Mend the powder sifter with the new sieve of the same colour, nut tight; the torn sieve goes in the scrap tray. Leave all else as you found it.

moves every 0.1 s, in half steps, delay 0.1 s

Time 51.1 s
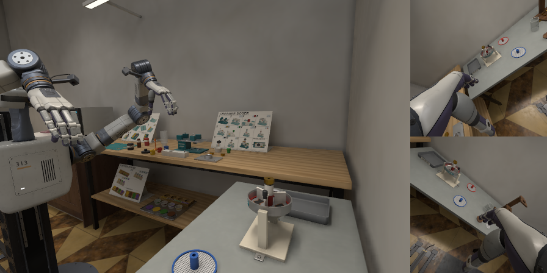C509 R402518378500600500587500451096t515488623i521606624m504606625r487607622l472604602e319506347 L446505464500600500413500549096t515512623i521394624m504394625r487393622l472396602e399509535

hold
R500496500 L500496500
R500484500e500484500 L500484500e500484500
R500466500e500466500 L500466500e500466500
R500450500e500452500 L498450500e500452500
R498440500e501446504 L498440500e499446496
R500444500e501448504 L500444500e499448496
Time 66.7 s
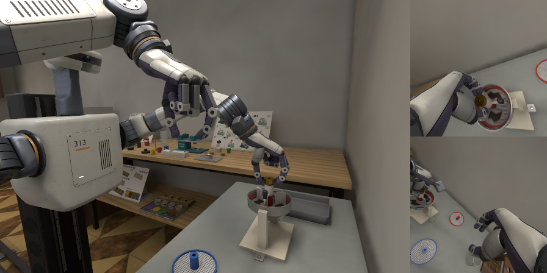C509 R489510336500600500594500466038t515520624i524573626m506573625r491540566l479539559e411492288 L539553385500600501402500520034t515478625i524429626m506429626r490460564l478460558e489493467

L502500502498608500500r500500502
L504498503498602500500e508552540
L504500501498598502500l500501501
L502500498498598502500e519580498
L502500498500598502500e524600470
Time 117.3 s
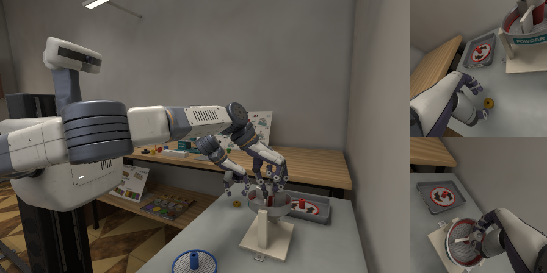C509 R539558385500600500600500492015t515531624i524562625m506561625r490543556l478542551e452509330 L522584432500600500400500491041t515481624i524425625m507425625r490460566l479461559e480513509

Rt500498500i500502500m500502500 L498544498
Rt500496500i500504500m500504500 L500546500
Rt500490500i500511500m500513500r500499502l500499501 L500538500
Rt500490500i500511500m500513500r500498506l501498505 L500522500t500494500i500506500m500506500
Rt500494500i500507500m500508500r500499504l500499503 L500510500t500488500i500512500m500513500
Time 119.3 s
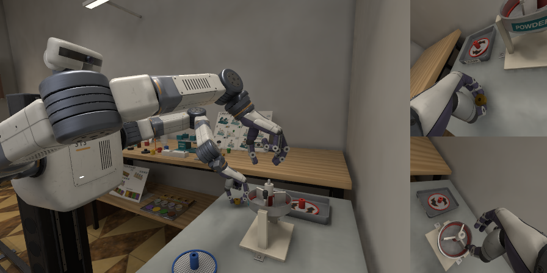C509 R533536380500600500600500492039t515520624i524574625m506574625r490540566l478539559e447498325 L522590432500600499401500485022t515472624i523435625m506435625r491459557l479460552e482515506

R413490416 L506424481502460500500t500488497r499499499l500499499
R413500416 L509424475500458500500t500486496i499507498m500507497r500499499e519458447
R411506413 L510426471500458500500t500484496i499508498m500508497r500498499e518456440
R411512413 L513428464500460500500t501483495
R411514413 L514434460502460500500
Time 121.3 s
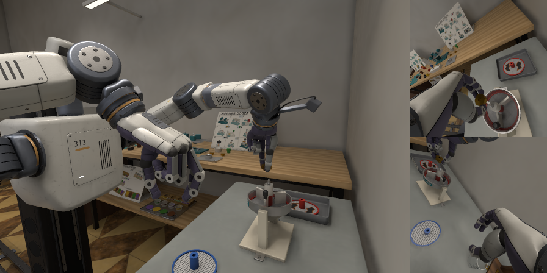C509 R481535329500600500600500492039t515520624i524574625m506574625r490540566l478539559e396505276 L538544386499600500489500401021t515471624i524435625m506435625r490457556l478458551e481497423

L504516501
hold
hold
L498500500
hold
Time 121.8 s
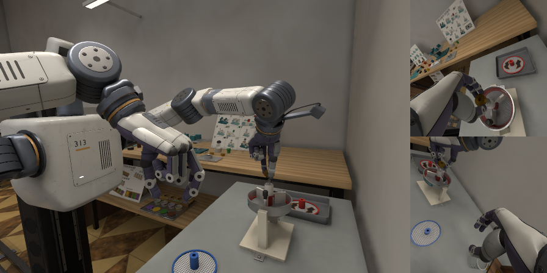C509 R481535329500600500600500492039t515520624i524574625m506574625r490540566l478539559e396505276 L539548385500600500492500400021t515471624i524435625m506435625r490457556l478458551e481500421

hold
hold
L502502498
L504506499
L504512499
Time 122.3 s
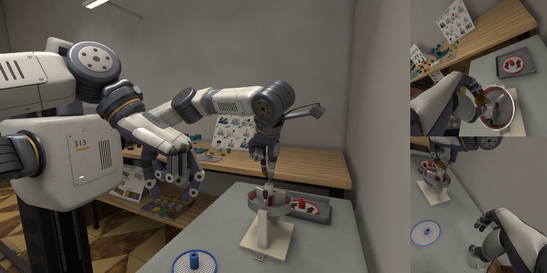C509 R481535329500600500600500492039t515520624i524574625m506574625r490540566l478539559e396505276 L539548385500600500492500400021t515471624i524435625m506435625r490457556l478458551e481500421

L502512500
L500512500
L500512500i498509497
L500516500e509514504
L500500500e500500500
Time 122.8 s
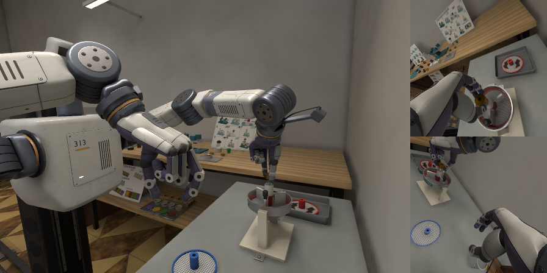C509 R481535329500600500600500492039t515520624i524574625m506574625r490540566l478539559e396505276 L539550385501600500492500400021t515471624i524435625m506435625r490457556l478458551e482501421

hold
hold
hold
hold
hold
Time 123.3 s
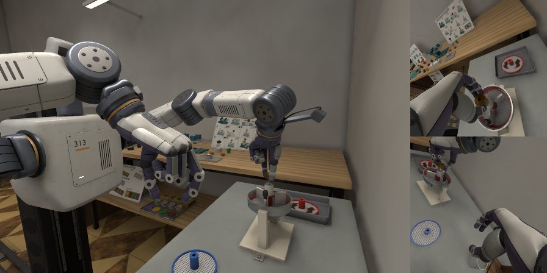C509 R481535329500600500600500492039t515520624i524574625m506574625r490540566l478539559e396505276 L539550385500600500492500400021t515471624i523435625m506435625r490457556l478458551e482501421

L500494498500498500500t501488497i499507499m500505499
L498486500500496500500t501489497i499506498m500504499
hold
Li499507498m500505498
L500498500
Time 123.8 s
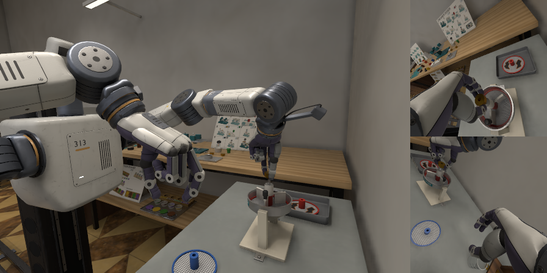C509 R481535329500600500600500492039t515520624i524574625m506574625r490540566l478539559e396505276 L539548385500600500494500400022t515471624i523435625m506435625r490457556l478458551e481501420

hold
hold
L500502500
L500504500
L500508500
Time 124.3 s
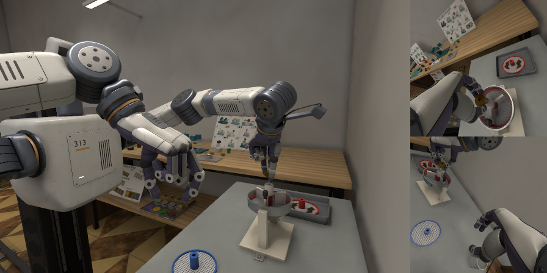C509 R481535329500600500600500492039t515520624i524574625m506574625r490540566l478539559e396505276 L539548385500600500494500400022t515471624i523435625m506435625r490457556l478458551e481501420

L500510498
L500512498
L500512500
L498514500
L500516500t500486496i499508498m500506498
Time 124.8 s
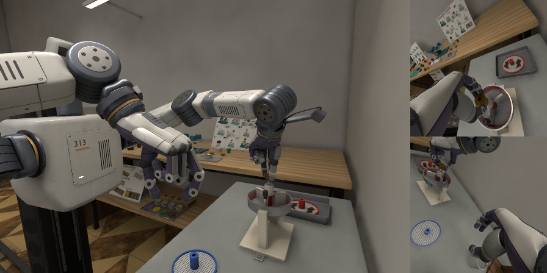C509 R481535329500600500600500492039t515520624i524574625m506574625r490540566l478539559e396505276 L539550385500600500494500400022t515471624i523435625m506435625r490457556l478458551e482502420

Lt500489497i499507498m500505499
Lt501488497
Lt502486496i499508498m500507498
Lt502485495i499509497m500508497
L500500498498502500500t502484495e507504507
L500502500500528500500e517490538
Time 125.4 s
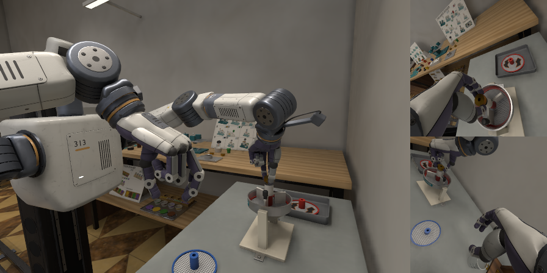C509 R481535329500600500600500492039t515520624i524574625m506574625r490540566l478539559e396505276 L539552385500600500494500400021t514471624i523435625m506435625r490457556l478458551e482502421

L502500500500560500500t502485496
L502500498500588500500
L502500498498606500500
L502500498498618500500e516452617
L502500498498626500500
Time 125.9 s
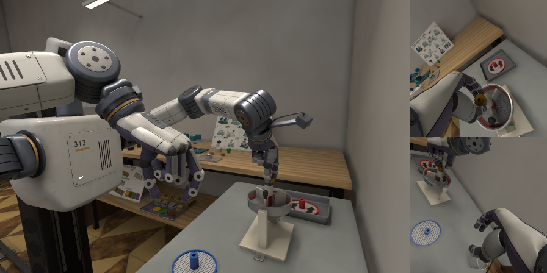C509 R480535329500600500600500492039t515520624i524574625m506574625r490540566l478539559e396505276 L539552385500600500447500415021t514471624i523435625m506435625r490457556l478458551e486496436

L502500498500628500500e510478626
L502500498500628498500
L502500498498628498500i499507498m500506498e507514622
L502502498498624500500
L502500498498620500500
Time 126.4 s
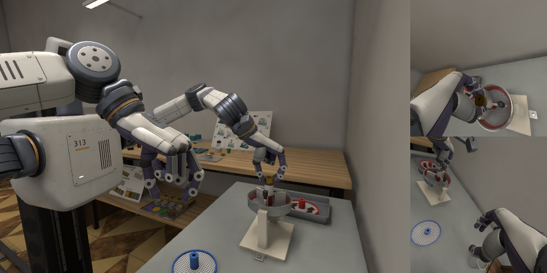C509 R481535329500600500600500492039t515520624i524574625m506574625r490540566l478539559e396505276 L539552385500600500400500503021t514472624i523436624m506436625r490457556l478458551e489492465

L502500498498610500500e507548571
L502500498498602498500
L503500496498596498500
L503500496498596500500e519578508
L503500496498596500500e523592486
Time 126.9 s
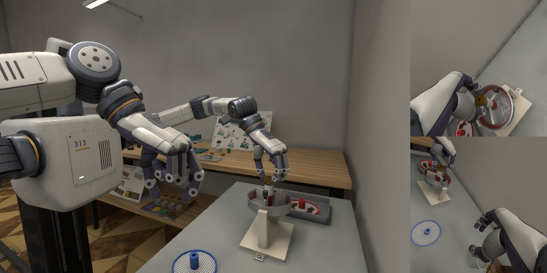C509 R481535329500600500600500492039t515520624i524574625m506574625r490540566l478539559e396505276 L539552385501600500440500580021t515472624i523436624m506436625r490457556l478458551e491503480

L502502498498602500500e524588460
L502502498500608500500
L503502496500612502500
L501502496500610502500
L501502496500596502500t498486496i499506499m500503499
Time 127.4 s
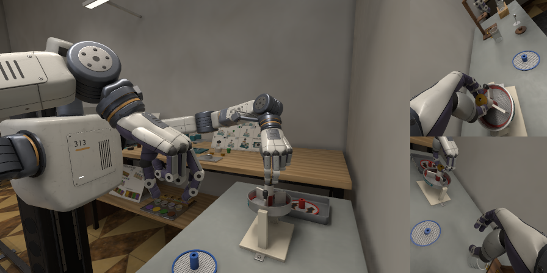C509 R481535329500600500600500492039t515520624i524574625m506574625r490540566l478539559e396505276 L539552385501600500520500598021t517472624i524436625m506437625r490457556l478458551e496519469

L500502498500536500500t499495499i499502500m500501500
L500502498500464500500t499501500i500499500m500499500e504500544
L500502500500412500500t499503500i500497500m500497500
L500502500500394502500t499504500i500496500m500495500e493488611
L498500500498388502500e484464601
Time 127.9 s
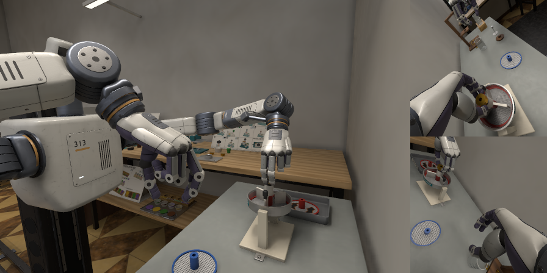C509 R481535329500600500600500492039t515520624i524574625m506574625r490540566l478539559e396505276 L539552385501600500531500595025t516474624i524433625m506435625r490457556l478458551e496520465

L498498500498392502500i500499500m500496500r500501501l500500501
L496498499498398502500i500499500r500502504l500502504
L498500500498402502500t499500500r500501503l500501503
L500500500498402500500i500499500r500501506l501502505
L500500498500402500500i500499500l500500503e490438478
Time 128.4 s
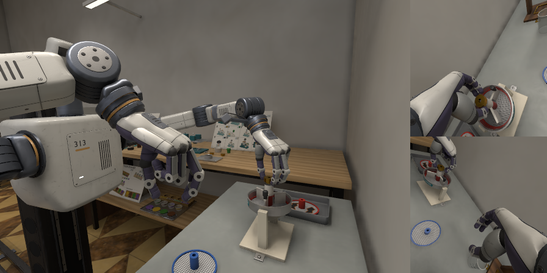C509 R481535329500600500600500492039t515520624i524574625m506574625r490540566l478539559e396505276 L539552385500600500448500585032t516477624i524430625m506430625r490459559l478460554e492510480

L498500498500396500500r500500504l500500503
L500500500500390500500r500500502l500500502e493440431
L500500500500382500500r500500502
L502498500500376502500l501500501
L502500498500372502500l501500501e495482379
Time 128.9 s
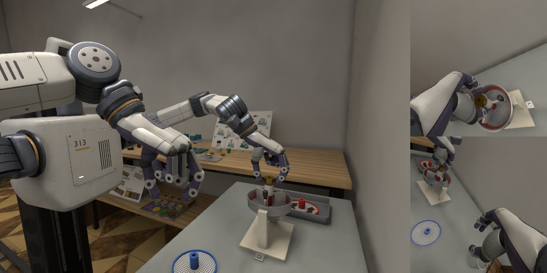C509 R481535329500600500600500492039t515520624i524574625m506574625r490540566l478539559e396505276 L539552385500600499401500515033t515477624i524429625m506430625r490459564l478460558e491497470

L500502500502372502500r500501501
L498500500502372502500
L496500499502374502500t500496500i500503500m500503500l500501501e484530373
L496502499502386502500t500495500i500505500m500504500
L496502499502404502500m500504500
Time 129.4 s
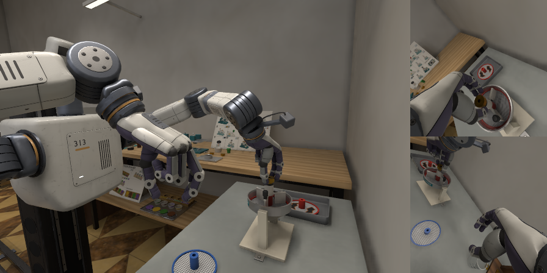C509 R481535329500600500600500492039t515520624i524574625m506574625r490540566l478539559e396505276 L539552385501600498437499422031t515476624i524430625m506430625r490460566l479460559e489498442

L498504502501418504500t499500500i500505500m500504500e471526407
L498502500502438502500t500501500i500504500m500504500e467512420
L500498498500466500500t500494498i500502499m500501499
L498498498t501486497i499504499m500504498r500500497l501499498
Lt502482495i499507498m500507497
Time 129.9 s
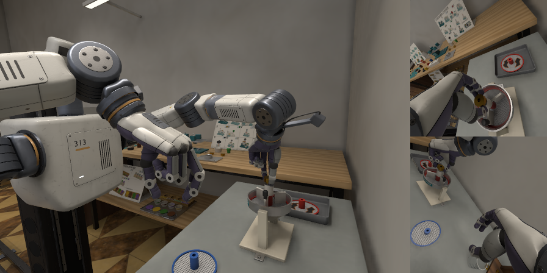C509 R481535329500600500600500492039t515520624i524574625m506574625r490540566l478539559e396505276 L539552385500600500494500400024t515474624i524435625m506434626r490460566l478461560e483503422

Lm500508497r500500497l501500497
Lt501490497i499506498m500506498r500500497l501500498
Ll500500498
Lt500490498r500500497l500500498
L498498500r500500497l500500498
hold
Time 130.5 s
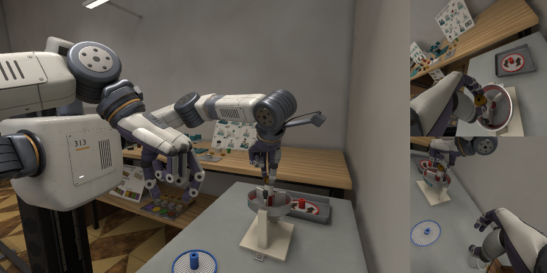C509 R481535329500600500600500492039t515520624i524574625m506574625r490540566l478539559e396505276 L539553385500600499494499400022t515472624i524436625m506434625r490460560l479460555e483503422

Li499505499r500499497l500499498
hold
hold
L500498502500536500500r500499499l500499498
L500498502500572498500
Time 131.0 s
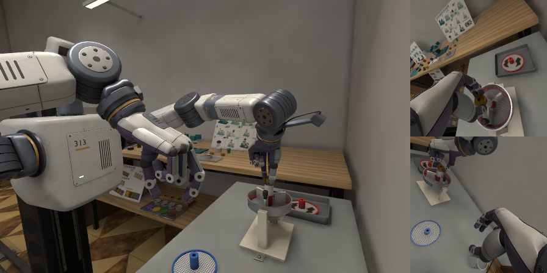C509 R481535329500600500600500492039t515520624i524574625m506574625r490540566l478539559e396505276 L539552385500600499493499400022t515471624i524435625m506434625r490459557l478459553e483503422

L500498502500600498500r499499499
L500498502500610498500t500488497i499506498r499499499
L500498500500622500500t500486496i499507498m500507498r499498499
L500498502500626500500t500485495
L500498502500628500500t501484495i499508498m500508497e510488626
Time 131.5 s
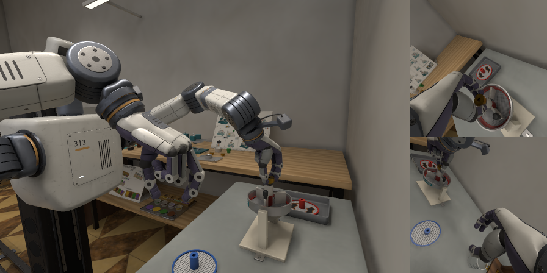C509 R481535329500600500600500492039t515520624i524574625m506574625r490540566l478539559e396505276 L539552385500600500419500441021t515471624i524436625m506434625r490457556l478459551e487492444

L502498502500626500500
L502498500498624500500e505520617
L502500500498622500500
L502498500498616498500
L502498500498606498500e506548562
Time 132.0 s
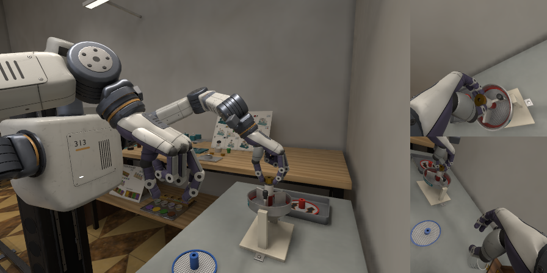C509 R481535329500600500600500492039t515520624i524574625m506574625r490540566l478539559e396505276 L538552385499600500408499538021t516471624i524436625m507434625r489457556l478459551e489494471

L502498500498598500500
L502498500498594500500
L502498498498596500500e520582502
L502498498498598498500e525596478
L502500498500604500500
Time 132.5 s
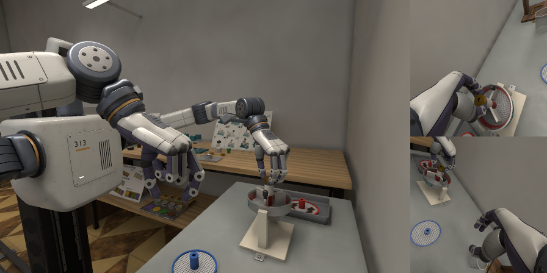C509 R481535329500600500600500492039t515520624i524574625m506574625r490540566l478539559e396505276 L538552385500600500464500593021t516472624i524436625m507435625r489457556l478459551e492508480

L502500498500610500500
L502500498500614500500t498484495
L502500498500610500500
L500500498500578500500t499490498i499504499m500504499
L500500498500506500500t500499500i500501500m500501500
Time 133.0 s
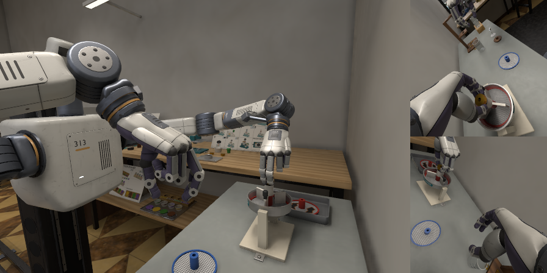C509 R481535329500600500600500492039t515520624i524574625m506574625r490540566l478539559e396505276 L539553385500600499549501587021t517471624i524436626m507435625r489457556l478459551e496520462

L500498498502438500500t500502500i500498500m500498500e499496575
L500500502502398500500t499503500i500496500m500495500
L500500502500388502500t500504500i500496500m500494500e487474609
L498502500498390502500m500496500
L498500498498396502500t500502500i500497500r500501502l501501502e483450558
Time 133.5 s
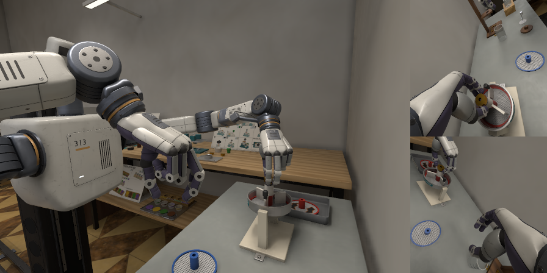C509 R481535329500600500600500492039t515520624i524574625m506574625r490540566l478539559e396505276 L539552385500600500494500600030t517476625i524432626m507430625r489457556l478459551e495518473

L498500500500400500500t499500500r500502506l501502505
L500500500500402500500r500501504l500501504
L500500500500404500500t499500500r501503504e490446490
L500500498500398500500i499500500r501502504l500500502e490438466
L500498498500390500500
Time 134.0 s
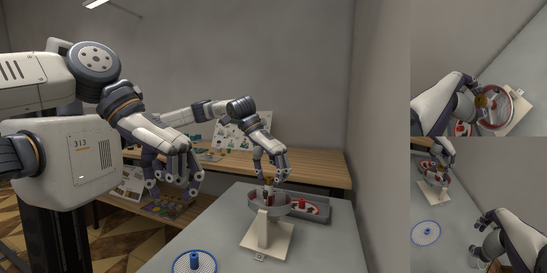C509 R481535329500600500600500492039t515520624i524574625m506574625r490540566l478539559e396505276 L539552385500600500423500564033t516477625i524429626m507429625r490460561l478460555e492506480

L500498498500380500500r500500502e495450420
L500500500500376500500r500500502l500500502
L502500500500374500500e494474385
L500500500500372500500r500499501
L500498498502372502500r499499501l501501502
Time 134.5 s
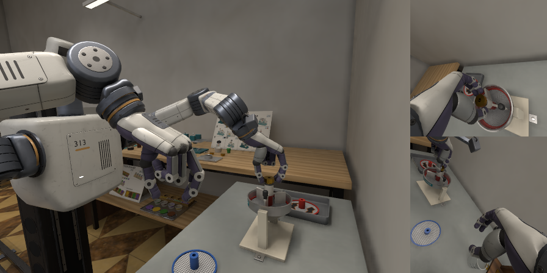C509 R481535329500600500600500492039t515520624i524574625m506574625r490540566l478539559e396505276 L539552385501600498404500472033t516477625i523429626m507429625r491461565l478460558e491496462

L498500498502372502500e487524371
L496502499502382502500t499494500i500506500m500505500
L496502499502396502500
L496504501501412504500i500506500e475532408
L498502500500428502500t500500499i500504500m500505500e466514412
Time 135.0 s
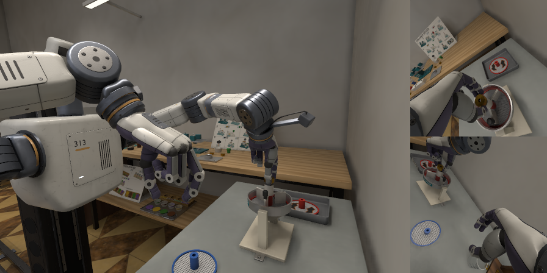C509 R481535329500600500600500492039t515520624i524574625m506574625r490540566l478539559e396505276 L539552385501600499468499405025t514473625i523434626m507433625r490460566l479461560e488501434

L500500500500456500500t502493498i500504499m499502499r500500499l500500499
L500498498500482500500t503485496i499506498m499505498r500500497l500500497
Lt502481495i499508497m499507496l501500497
Lt502483495m500508497r500500497
Li499509497r500500497l501499497
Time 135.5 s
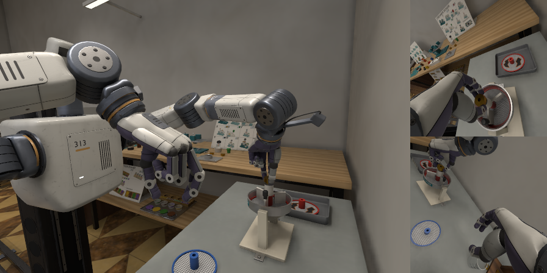C509 R481535329500600500600500492039t515520624i524574625m506574625r490540566l478539559e396505276 L539552385500600499494499400021t515471624i524436625m506434625r490460564l479461557e483504422

L500500502500522500500
L500498502500558500500r500500497
L500498502500588498500r500499497l500500498
L500498502500608498500
L500498500500618500500r500499497l500499498
